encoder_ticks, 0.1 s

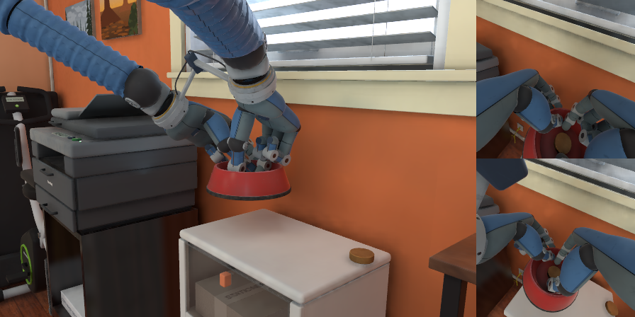R joints 100 -2 58 41 -67 -38 37, 943 100 959, -5 25 -97, 99 17 0, 28, tips 26 37 198, 27 113 200, 11 70 108, -19 66 96. L joints 108 21 44 73 -127 -27 148, 995 157 957, 42 -57 -71, -77 -64 6, 16, tips 26 -51 197, 41 -90 199, 11 -97 199, -18 -69 90. Torso joints 248. Camera 346 -589 1169, 62 76 -19, 78 -63 0
3185,2021,2708,2511,1284,1611,2467,28,26,37,198,27,113,200,11,70,108,-19,66,96,3271,2290,2546,2880,602,1744,3728,16,26,-51,197,41,-90,199,11,-97,199,-18,-69,90,248

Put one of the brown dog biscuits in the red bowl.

3185,2021,2708,2512,1284,1612,2468,30,26,35,198,27,114,200,11,70,117,-18,65,105,3272,2290,2545,2879,609,1746,3725,2,30,-79,188,39,-77,195,10,-80,190,-18,-69,90,248
